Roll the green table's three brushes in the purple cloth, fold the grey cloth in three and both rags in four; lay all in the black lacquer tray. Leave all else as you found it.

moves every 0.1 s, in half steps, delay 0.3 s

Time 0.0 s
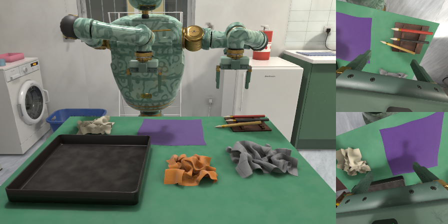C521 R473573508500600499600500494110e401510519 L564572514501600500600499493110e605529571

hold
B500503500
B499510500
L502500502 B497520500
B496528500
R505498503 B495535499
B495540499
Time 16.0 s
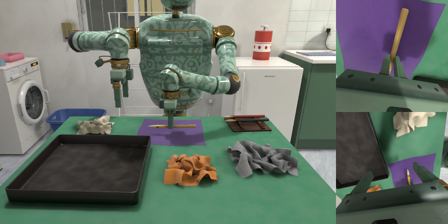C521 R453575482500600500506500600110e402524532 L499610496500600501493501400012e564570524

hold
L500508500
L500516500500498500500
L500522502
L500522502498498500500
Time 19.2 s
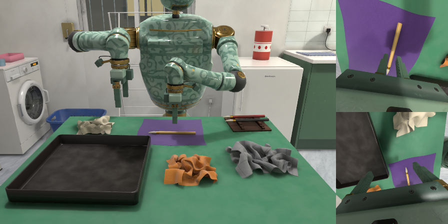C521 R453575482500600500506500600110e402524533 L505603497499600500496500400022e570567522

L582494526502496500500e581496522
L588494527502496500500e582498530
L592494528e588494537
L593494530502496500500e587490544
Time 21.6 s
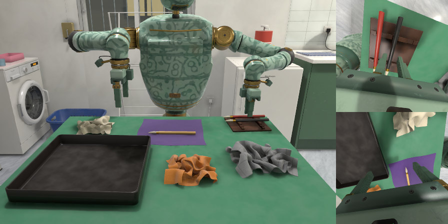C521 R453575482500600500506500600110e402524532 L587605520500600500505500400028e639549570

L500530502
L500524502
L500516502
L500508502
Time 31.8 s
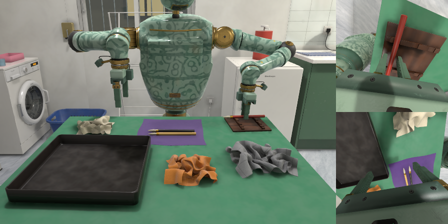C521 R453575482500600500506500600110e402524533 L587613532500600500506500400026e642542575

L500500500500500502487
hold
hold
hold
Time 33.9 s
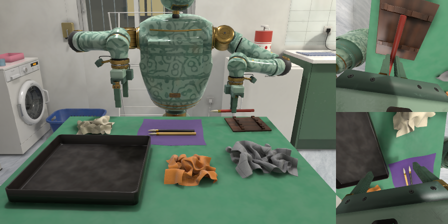C521 R453575482500600500506500600110e402524533 L568602523500600500503500400012e630559557

L406500460e415516432
L406498460498502500500e412512440
L410498463498504500500
L413500467
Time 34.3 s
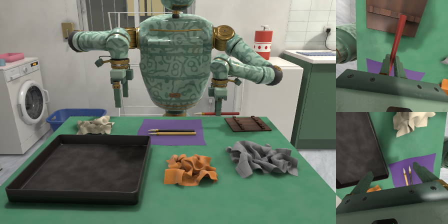C521 R453575482500600500506500600110e402524533 L549603514500600501501501400012e613565539

L415502468498502502500
L422502471e423510479
L431502476498502502500e429510486
L440502480e439506490
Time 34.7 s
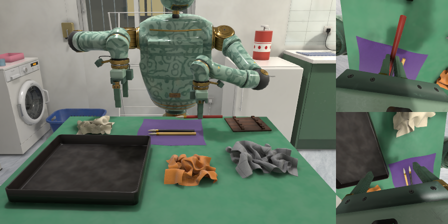C521 R453575482500600500506500600110e402524533 L529603505501600500498500400012e594566527

L449502487e450504493
L456506492500500502500e455508498
L462512492
L466518494
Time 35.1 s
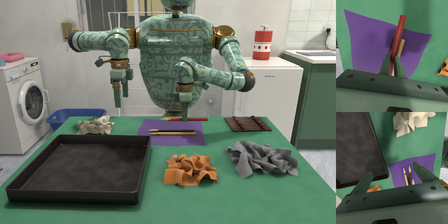C521 R453575482500600500506500600110e402524533 L513603499501600500497500400012e578567523

L469522497
L475524498
L484522499
L492520501
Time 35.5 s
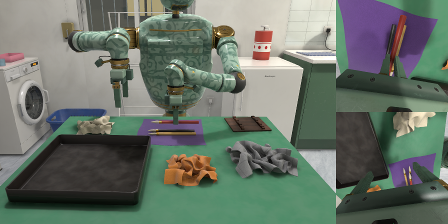C521 R453575482500600500506500600110e402524533 L504606497500600500497500400012e568569523

L500520502
L500516500
L500512500
L500506502
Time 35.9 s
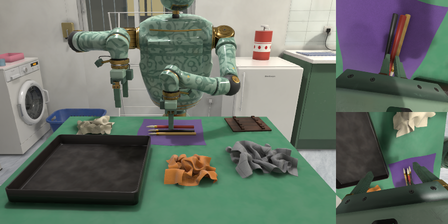C521 R453575482500600500506500600110e402524533 L500611497500600500497500400012e564572525

L500500502500500500510
L500498500500500500506
hold
hold
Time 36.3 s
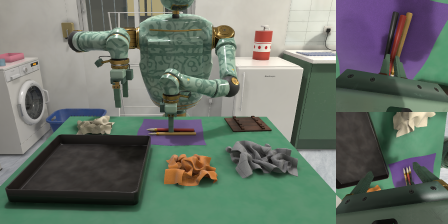C521 R453575482500600500506500600110e402524533 L500614497500600500497500400012e564574526

hold
L500500502
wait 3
R504500501500500500490 L504482499
R508502501500500500480 L506466497
R512504500 L505462495e504480487
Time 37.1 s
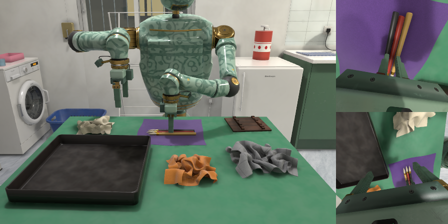C521 R453575482500600500506500600110e402524533 L500614497500600500497500400018e564574526

R514508502500500500486 L507468493500500500504
R527516501 L514480485
R540524499500500500487 L522492476500500500507
R554538497 L529500467
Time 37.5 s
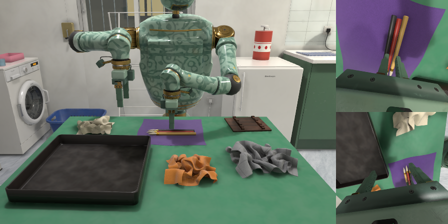C521 R455576482500600500506500600090e403525532 L501608496500600500497500400018e565570524

R566550496498498500486 L535500457500500500504
R573558497 L539500455
R570560496498498498486 L537500457500502500505
R557560498 L530500464
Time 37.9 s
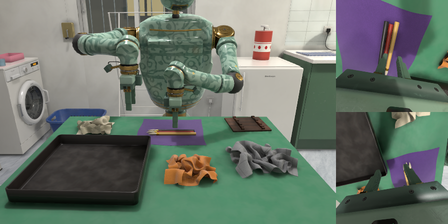C521 R463581481500600501506499600063e409528528 L505606491500600500497500400026e567569523

R538556499500498500500 L524500473
R522552500 L515504483e501506504
R512548500 L508510490e495512507
R506546499 L503516495
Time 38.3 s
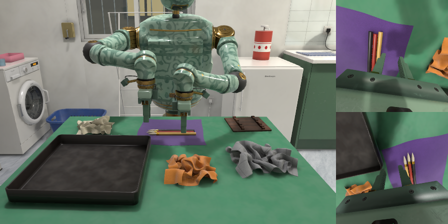C521 R478595480500600500505500600035e420536524 L513606481500600501496501400035e570567522

R504546499 L502522498
R504538499 L502522498
R502526500 L502516500
R500514500 L502508500
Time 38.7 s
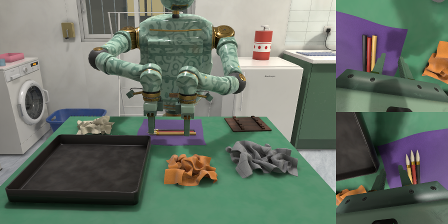C521 R481606480500600501504499600035e424543524 L515608479500600501496501400035e569569523

hold
hold
hold
hold
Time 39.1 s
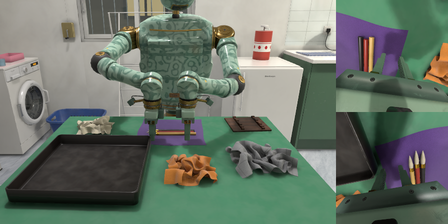C521 R482612479500600500504500600035e426547524 L516612478500600501496501400035e569571524

hold
R502498502
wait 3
R500506500 L500506500
R500512500 L500514500
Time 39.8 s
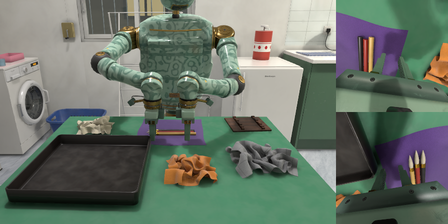C521 R482612479500600500504500600035e426547524 L516612478500600500496500400035e569571524

R500516500 L500516502
R500516500 L500516502
R500514500 L500514500
R500510500 L500508500
L500506500
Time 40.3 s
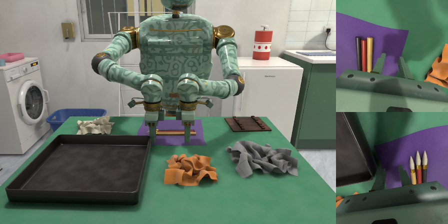C521 R482615479500600500504500600035e427548524 L516615478500600501496501400035e569572525

R500512502
L500504500
hold
L500504500500500500500
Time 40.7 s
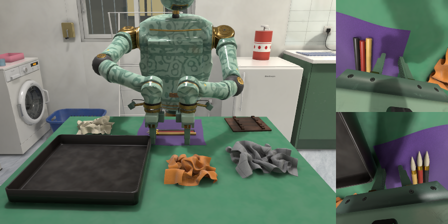C521 R482616479500600499504501600034e427549525 L516617478500600500496500400035e568573526

hold
hold
R500508500
R500504500502500500497 L500502500502500500496
